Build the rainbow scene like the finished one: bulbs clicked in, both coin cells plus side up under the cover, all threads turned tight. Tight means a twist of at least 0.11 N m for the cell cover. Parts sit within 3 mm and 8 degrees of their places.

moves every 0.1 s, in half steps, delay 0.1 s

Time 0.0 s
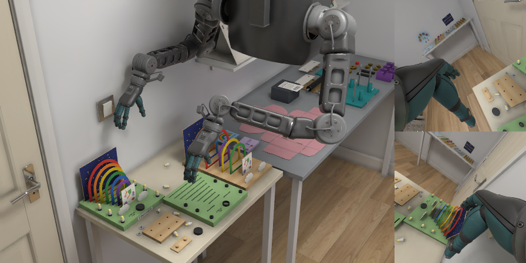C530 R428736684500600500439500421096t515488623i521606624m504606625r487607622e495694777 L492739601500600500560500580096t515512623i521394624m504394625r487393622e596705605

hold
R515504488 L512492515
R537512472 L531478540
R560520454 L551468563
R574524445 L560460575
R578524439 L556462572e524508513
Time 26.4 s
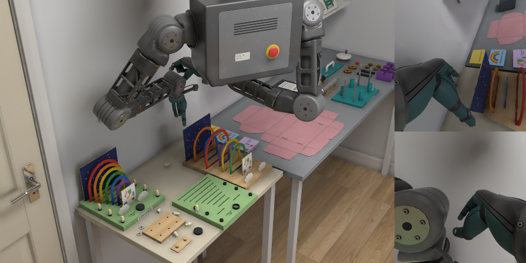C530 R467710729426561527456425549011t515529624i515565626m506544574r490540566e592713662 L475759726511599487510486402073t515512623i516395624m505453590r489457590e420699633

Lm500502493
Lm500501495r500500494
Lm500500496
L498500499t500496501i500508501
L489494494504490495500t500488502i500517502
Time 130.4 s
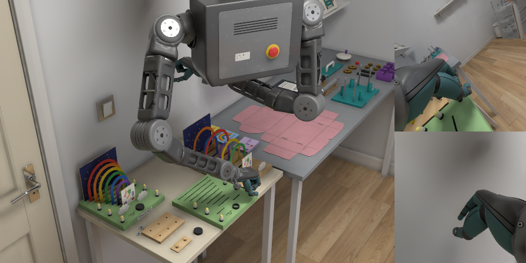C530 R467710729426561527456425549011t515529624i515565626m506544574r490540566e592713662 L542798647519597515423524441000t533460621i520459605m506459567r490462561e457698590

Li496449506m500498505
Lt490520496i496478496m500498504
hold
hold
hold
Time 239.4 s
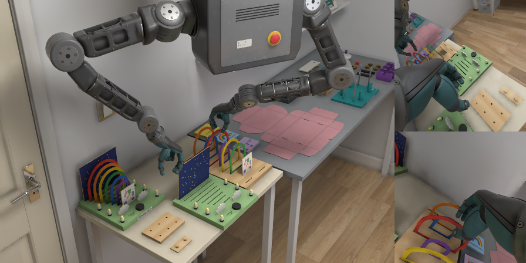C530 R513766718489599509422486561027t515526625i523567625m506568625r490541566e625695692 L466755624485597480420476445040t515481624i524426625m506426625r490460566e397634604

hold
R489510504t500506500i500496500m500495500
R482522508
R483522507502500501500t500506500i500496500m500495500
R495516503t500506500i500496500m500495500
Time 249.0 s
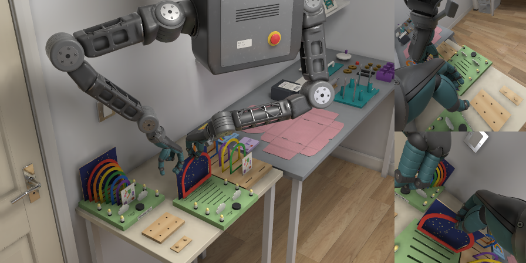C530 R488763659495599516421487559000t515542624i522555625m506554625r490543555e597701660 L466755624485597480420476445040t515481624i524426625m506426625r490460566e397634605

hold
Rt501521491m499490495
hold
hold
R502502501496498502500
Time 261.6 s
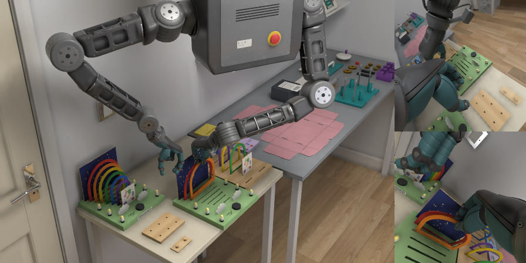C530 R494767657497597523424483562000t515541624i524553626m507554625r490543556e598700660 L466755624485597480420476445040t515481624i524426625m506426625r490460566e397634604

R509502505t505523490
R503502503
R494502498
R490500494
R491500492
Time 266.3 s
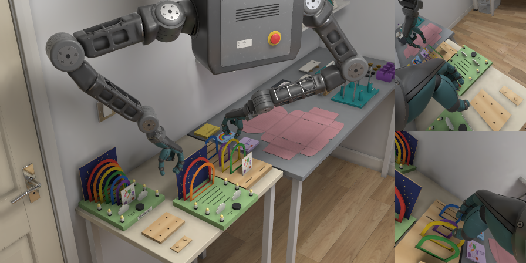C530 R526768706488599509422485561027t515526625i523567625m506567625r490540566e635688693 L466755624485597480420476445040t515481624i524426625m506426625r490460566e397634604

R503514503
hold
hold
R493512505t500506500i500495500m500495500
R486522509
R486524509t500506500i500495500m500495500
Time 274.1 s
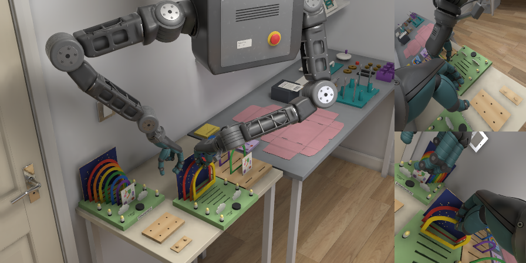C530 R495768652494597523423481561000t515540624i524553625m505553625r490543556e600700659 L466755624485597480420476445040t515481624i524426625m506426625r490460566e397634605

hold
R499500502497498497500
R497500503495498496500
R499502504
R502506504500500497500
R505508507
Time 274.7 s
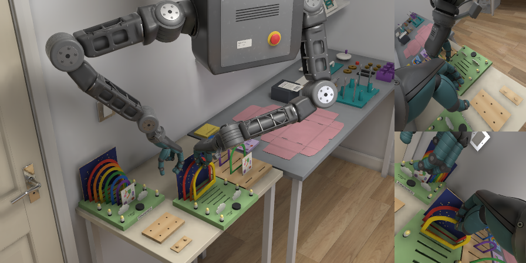C530 R495768652495598521422483560000t515540624i524553625m505553625r490543556e600700660 L466755624485597480420476445040t515481624i524426625m506426625r490460566e397634605

R505506507
R508504507
R510504506
R510502506
R512502505
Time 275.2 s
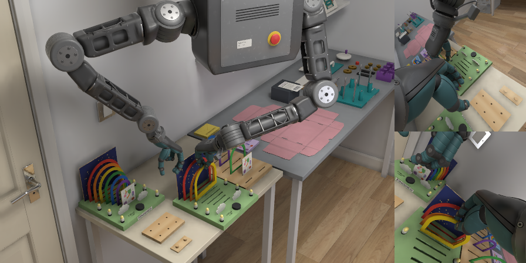C530 R497769654496598521422484560000t515540624i524553625m505553625r490543556e601700660 L466755624485597480420476445040t515481624i524426625m506426625r490460566e397634605

R512502505
R510502504
R502502501
R493500496
R488500495
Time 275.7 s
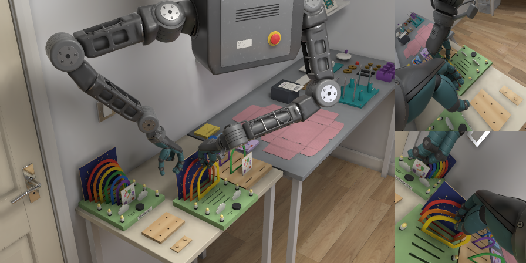C530 R499770655496598521422484560000t515540624i524553625m505553625r490543556e603700661 L466755624485597480420476445040t515481624i524426625m506426625r490460566e397634605

R490500494
R494502492
R492502491
R492500491
R492500491
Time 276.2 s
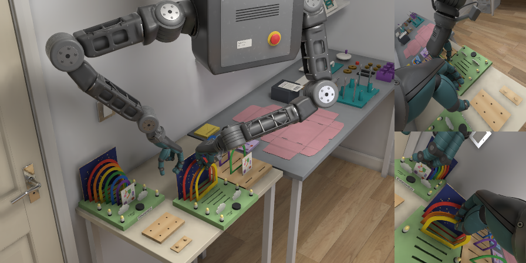C530 R497770653496598521422484560000t515540624i524553625m505553625r490543556e600700660 L466755624485597480420476445040t515481624i524426625m506426625r490460566e397634605

R497502495496500502500
R498504499495500503500
R502506507495500503500
R503508508495498503500
R505508510493498505500
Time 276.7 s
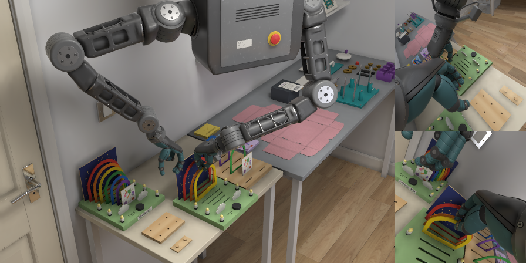C530 R496771652495598518422484561000t515540624i524553625m505553625r490543556e600700660 L466755624485597480420476445040t515481624i524426625m506426625r490460566e397634605

R505506510493500505500
R506506508493500505500
R506508508495500503500
R505508510495500503500
R505506510495500503500
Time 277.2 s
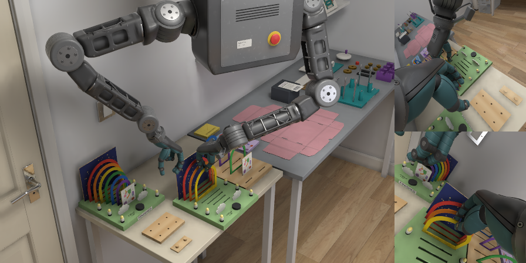C530 R497773654491599513422485561000t515540624i524553625m505553625r490543556e603701663 L466755624485597480420476445040t515481624i524426625m506426625r490460566e397634605

R505506510496500502500
R505508507497500500500
R500508506
hold
hold
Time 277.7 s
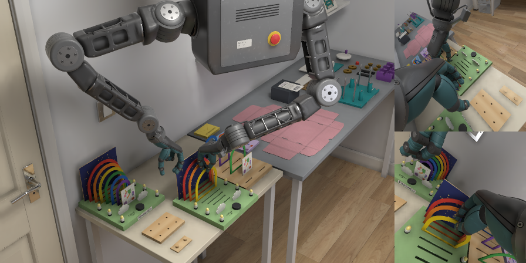C530 R498775656490599510422486561000t515540624i524553625m505553625r490543556e605701665 L466755624485597480420476445040t515481624i524426625m506426625r490460566e397634605

R501498498t502517493i497491496m500492495
R501496498t501507498i499496499m500497499
R501490498t500499500i500501500m500501500
R500484500t500497500i501503500m500503500
R500476500t500496500i500505500m500505500
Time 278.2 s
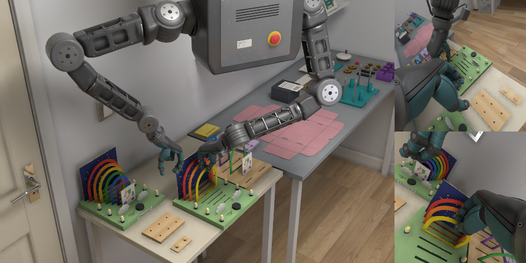C530 R498773656490599510422486561002t515538624i524554625m505555625r490543556e606700665 L466755624485597480420476445040t515481624i524426625m506426625r490460566e397634605

R502472504t500488500i501513500m500513500r500499504
R517470520i500511500r500498506
R534472543m501507500r500497507e545494531
R553482567m501502500r500499505e560490550
R564494585r500500504
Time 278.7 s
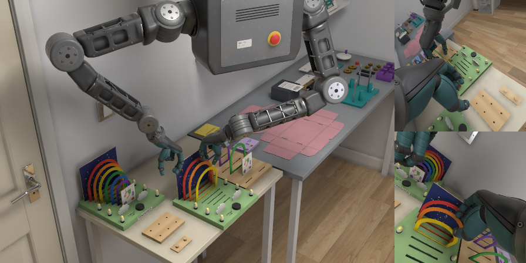C530 R503766662490599510422486561025t515527624i524567625m506567625r490540563e611699667 L466755624485597480420476445040t515481624i524426625m506426625r490460566e397634605

R569500592r500500502
R570502593499498502500
R569500592r500500501
R570500593e563462568
R569502589502500501500e557458566
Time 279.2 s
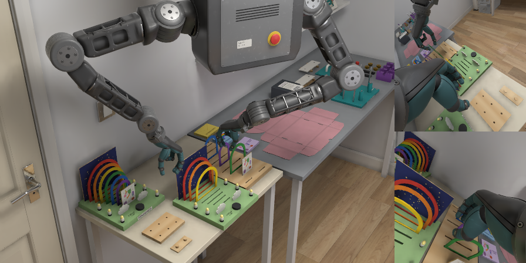C530 R521766685489599509422486561026t515526624i524567625m506567625r490540566e629693682 L466755624485597480420477445040t515481624i524426625m506426625r490460566e397634605

R564508585
R547526559
R525542535
R509534514
hold
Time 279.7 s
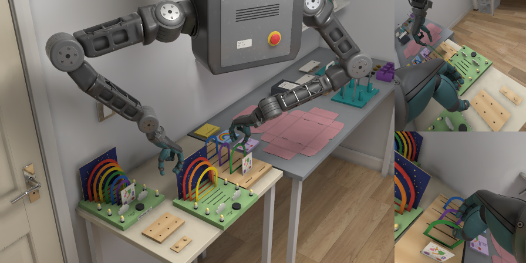C530 R533772701489599509422485560026t515526624i524567625m506567625r490541566e638686694 L466755624485597480420476445040t515481624i524426625m506426625r490460566e397634605

hold
hold
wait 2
R495512503t500505500i500497500m500496500
R491524508500502500500
R491524508t500505500i500497500m500496500
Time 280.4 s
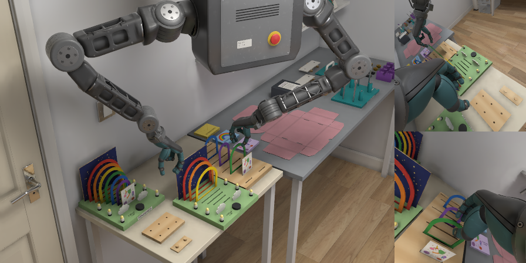C530 R532774702489599509422485561022t515528624i524565625m506565625r490541566e637686693 L466755624485597480420476445040t515481624i524426625m506426625r490460566e397634605

R496516502t500504500i500497500m500496500
R500508500t500504500i500497500m500496500
Rt500504500i500496500m500496500
Rt500504500i500496500m500496500
Rt500504500i500496500m500496500
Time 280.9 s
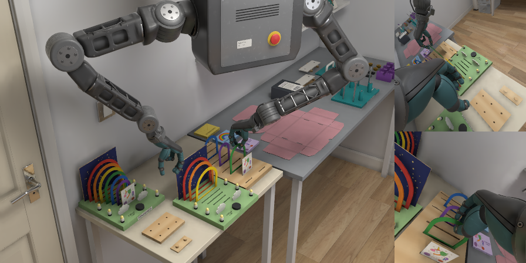C530 R531777702489599509422485561010t515535624i524560625m506559625r490541566e635688693 L466755624485597480420476445040t515481624i524426625m506426625r490460566e397634605

Rt500504500i500496500m500495500
Rt500504500i500496500m500495500
Rt500504500i500496500m500495500
R500498500t500499500i500496500m500501500
R500482500i500496500m500501499
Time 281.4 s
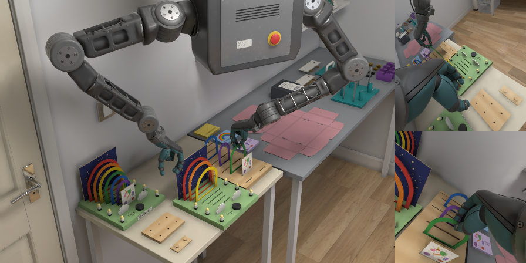C530 R531777702489599509422485561001t515538625i524555625m506554626r490541566e635688693 L466755624485597480420476445040t515481624i524426625m506426625r490460566e397634605

R500464500t500507498i499499499m500496498
R500446500t501517495i498496498m499492497r500500497
R498436499t502524491i498493497m499489496e520480517
R500422500t502523491i498491496m499490495r500500497e521476521
R498414499t502521491i498490495m499489494r500500497
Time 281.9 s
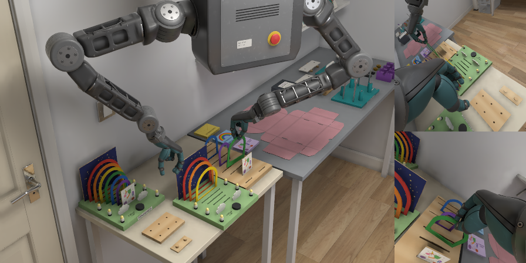C530 R531765702489599509422485561000t515541624i524554625m506553625r490541564e639685695 L466755624485597480420476445040t515481624i524426625m506426625r490460566e397634605

R501416487r500500497
R502430467i498490496r500500497
R505458433r500500497
R502482406
R480488401501500498500r500501497e480526440
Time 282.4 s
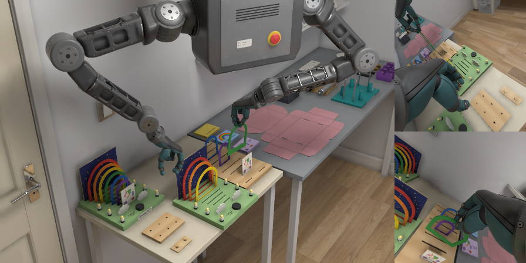C530 R532748693489599509422485561000t515541624i524554625m504552625r490541559e643680694 L466755624485597480420476445040t515481624i524426625m506426625r490460566e397634604

R456482411505500497500e457542436
R433484418508500497500e438552428
R427494413510500495500r500501499e425550419
R423502415510500495500e416544419
R425510416510500495500e416536426
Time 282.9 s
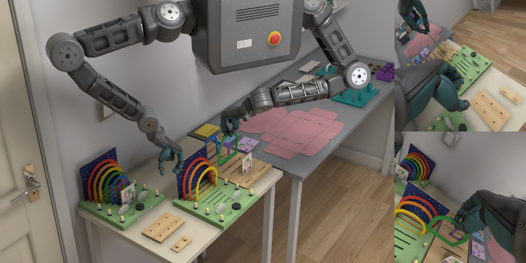C530 R519746670492598516422484560000t515541624i524554625m504552625r490542556e632690676 L466755624485597480420476445040t515481624i524426625m506426625r490460566e397634604

R434536427508500497500
R443562437507500498500
R452582448
R460588455503500500500
R468582464501500498500t501521491m501489494r500501500
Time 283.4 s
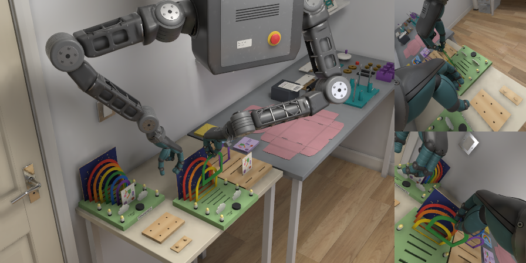C530 R503759653494597522422482560000t515541624i524554625m504552625r490542556e611698661 L466755624485597480420476445040t515481624i524426625m506426625r490460566e397634604

R475564473
R486536485
hold
hold
hold
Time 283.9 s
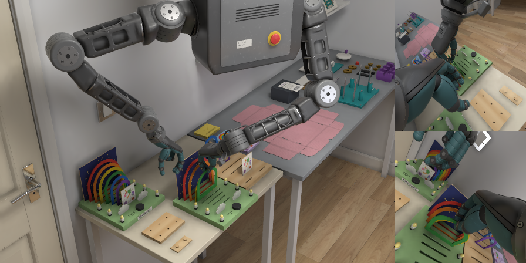C530 R499770648495597522422482559000t515541624i524554625m507552625r490543556e601699658 L466755624485597480420476445040t515481624i524426625m506426625r490460566e397634604

R500500500501498498500
R499500502499494492500
R497498503498490485500
R499500504495492488500
R502506504
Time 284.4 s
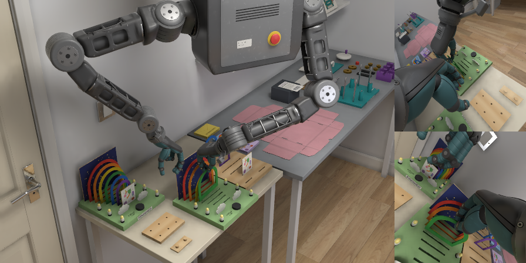C530 R499770649500598521418488556000t515540624i524554625m507552625r490543556e601699658 L466755624485597480420476445040t515481624i524426625m506426625r490460566e397634604

R505508507
R506508508
R509504505
R512504505
R512502505
